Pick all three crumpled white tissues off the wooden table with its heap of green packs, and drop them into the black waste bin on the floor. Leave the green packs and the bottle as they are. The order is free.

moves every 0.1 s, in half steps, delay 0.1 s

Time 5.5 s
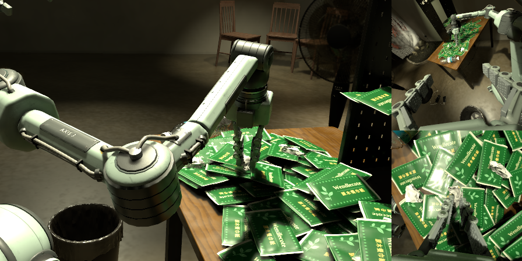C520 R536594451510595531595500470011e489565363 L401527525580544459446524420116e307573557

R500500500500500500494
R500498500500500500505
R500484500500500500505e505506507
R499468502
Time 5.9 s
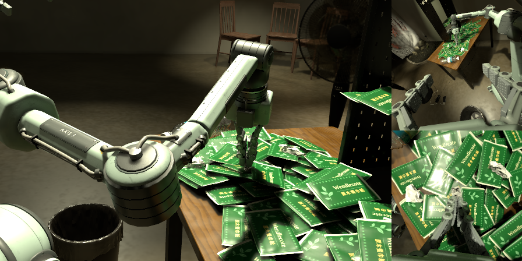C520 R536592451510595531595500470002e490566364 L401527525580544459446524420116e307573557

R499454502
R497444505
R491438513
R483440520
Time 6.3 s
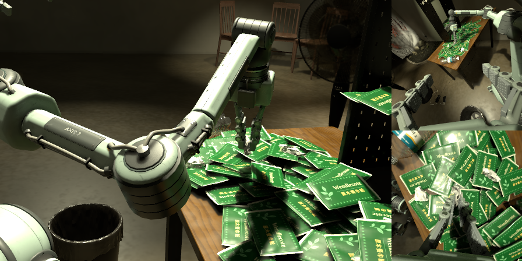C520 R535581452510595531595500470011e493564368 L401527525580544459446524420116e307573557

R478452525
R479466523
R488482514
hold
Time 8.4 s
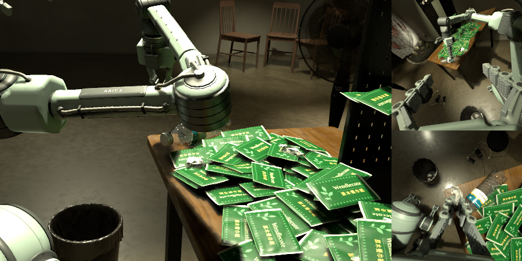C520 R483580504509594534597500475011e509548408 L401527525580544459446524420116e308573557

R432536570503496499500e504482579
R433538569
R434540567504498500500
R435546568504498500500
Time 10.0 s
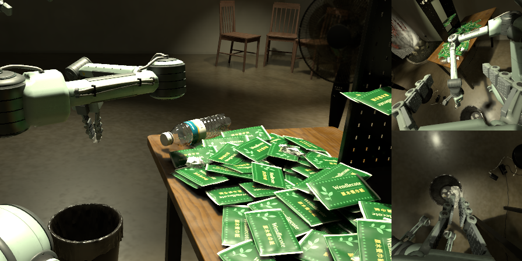C520 R428630559507592540599500483011e487560479 L401527525580544459446524420116e308573557

R454560553503496499500e451540547
R461556545e456536538
R470544536503498499500e466524527
R479530527
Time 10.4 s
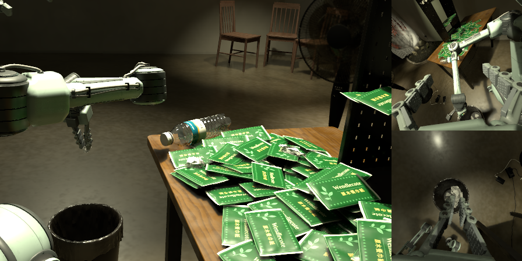C520 R419642569506591540599500485011e477568488 L401528525580544459446524420116e307573557

R492516516
R500506504
hold
hold
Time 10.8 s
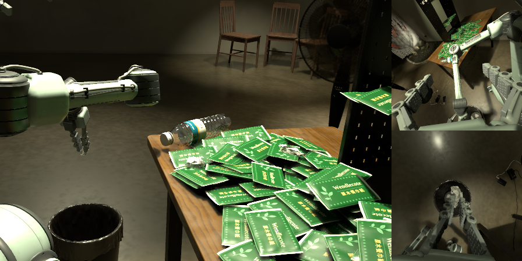C520 R417644571506591541599500485011e475569490 L401527525580544459446524420116e307573557

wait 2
R500500500502500501540
R500500500502500501540
R500500500500500500540
R500500500500500500540
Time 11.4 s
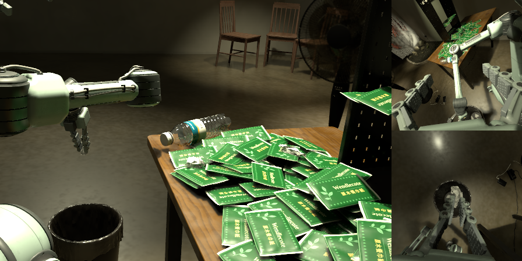C520 R417644571506591542599501485012e475569489 L401527525580544459446524420116e307573557

R500500500500500500540
R500500500500500500540
R500500500500500500537
hold
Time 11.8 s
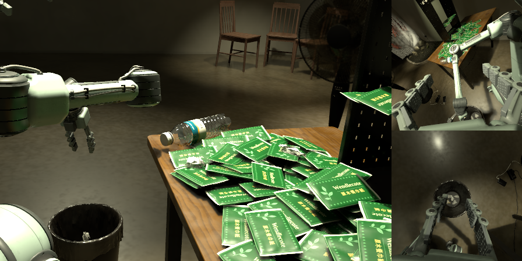C520 R418644571506591542599500485061e475569489 L401527525580544459446524420116e307573557

hold
hold
hold
hold
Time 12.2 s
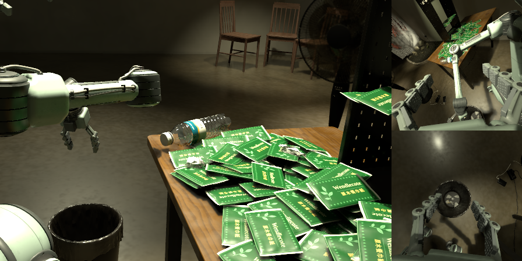C520 R418644571506591542599500485077e475569489 L401527525580544459446524420116e307573557

hold
hold
hold
hold
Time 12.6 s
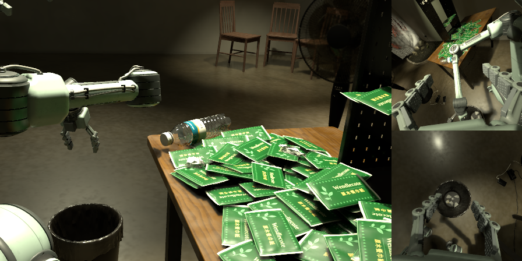C520 R418644571506591542599500485077e475569489 L401527525580544459446524420116e307573557

hold
R509486487500506500490
R521470473500514500500
R533454459499522502500
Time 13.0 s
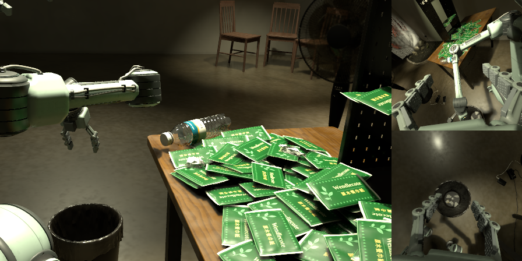C520 R419642569507591542598500482076e478568488 L401527525580544459446524420116e307573557

R541446452497526501500
R547440444497530501500
R550434438496532503500
R551432436496534503500
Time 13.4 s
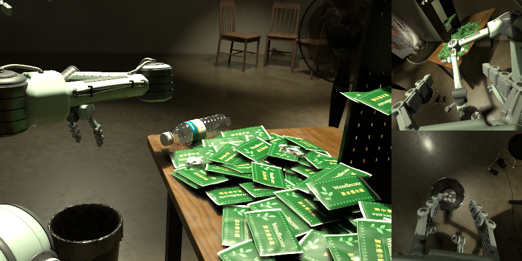C520 R428629557514591539593502462067e487561480 L400527525580543459446524420116e307573557

R551432436497534501500e536458458
R551432436497534501500e531456458
R552432435496534503500e531462453
R552432435496534503500e531462449
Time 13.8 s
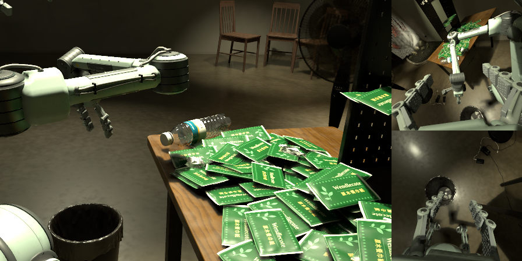C520 R439614543522592533580503440067e494552469 L401527525580543459446524420116e307573557

R552434435496534503500
R552434435496534503500
R553436433497534501500
R555440429497534501500
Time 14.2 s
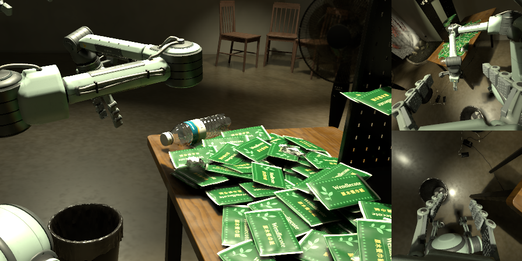C520 R451600529527593526562504422067e501545457 L401527525580543459446524420116e307573557

R556444428496534503500
R559448427496534503500e517474432
R559450425495534502500e514458422
R560454423496534503500e509464417
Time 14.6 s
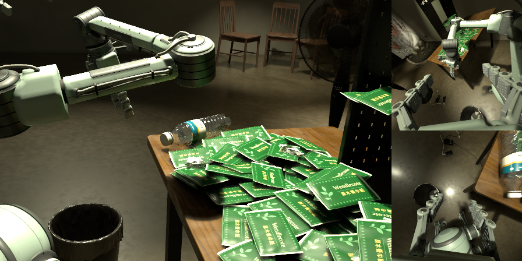C520 R463587513531594518541504409067e505539440 L401527525580543459446524420116e307573557

R561460421497534501500e508472412
R562466420497534501500e506482411
R563470418496534503500e501486408
R563478418496534503500e502504411
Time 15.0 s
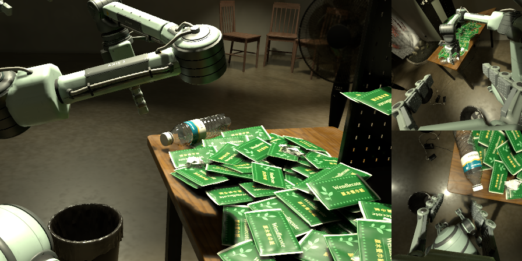C520 R476579495532594509517503401067e507535420 L400527525580543459446524420116e307573557

R564482416496534503500e501522417
R567490415496534503500
R566496417497534501500
R559502425497530501500e489526431
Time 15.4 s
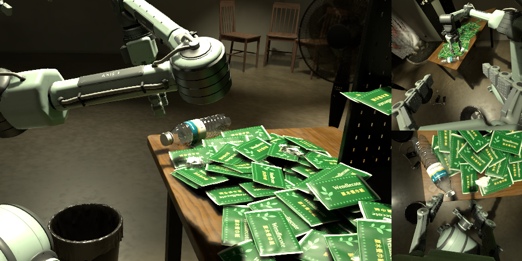C520 R491576477531595499491502400067e506543401 L401527525580543459446524420116e307573557

R550504434497526501500e483510433
R543506443497522501500e482506443
R536508453497520501500e485506456
R524506472e490502477
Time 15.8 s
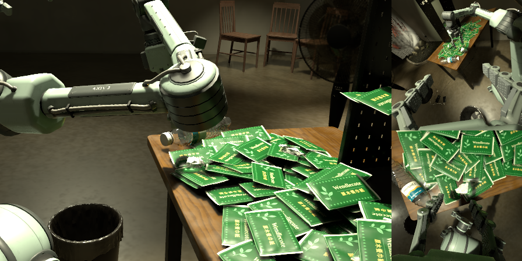C520 R501577463529596493473501404067e503545388 L400527525580543459446524420116e307573557

R510502489498504499500
hold
hold
R504520500496502500500
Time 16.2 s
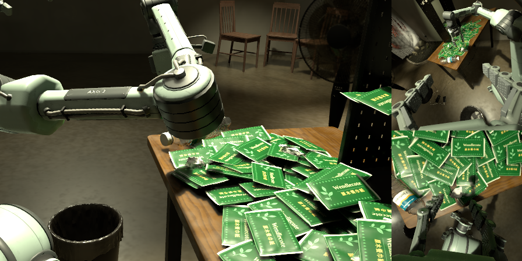C520 R503578461529595491469500405067e502545387 L401527525580544459446524420116e307573557

R509542500492502503500
R513556500491502504500
R517562498491504504500
R516558495
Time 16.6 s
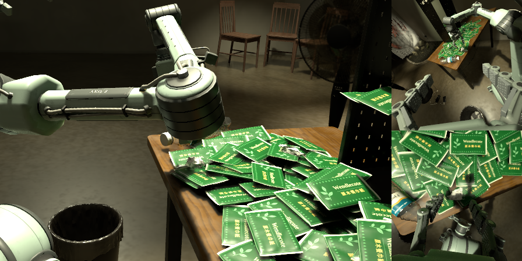C520 R506589460526595483467493406067e503547388 L400527525580544459446524420116e307573557

R512550495497500501500
R509538496
R506526497
R504512497
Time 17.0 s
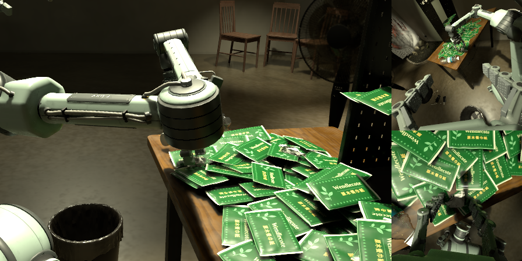C520 R508597459525595482467491406067e503551387 L401527525580544459446524420116e307573557

R501504498
hold
R500500500500500500460
R500500500500500500460
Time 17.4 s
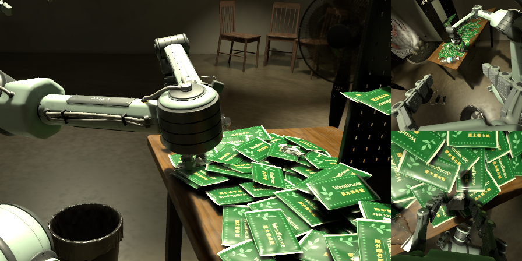C520 R508599459525595482467491406067e503552386 L401527525580544459446524420116e307573557

R500500500500500500460
hold
R500500500500500500460
R500500500500500500460
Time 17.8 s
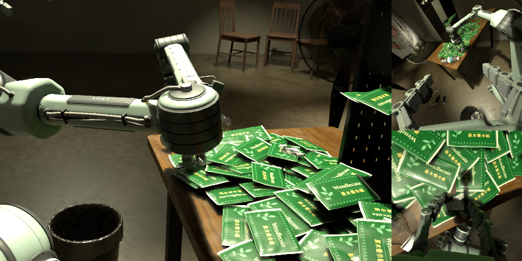C520 R508599459525595482467491406047e503552386 L401527525580544459446524420116e307573557

R500500500500500500490
R500500500500500500490
R500500500500500500494
hold
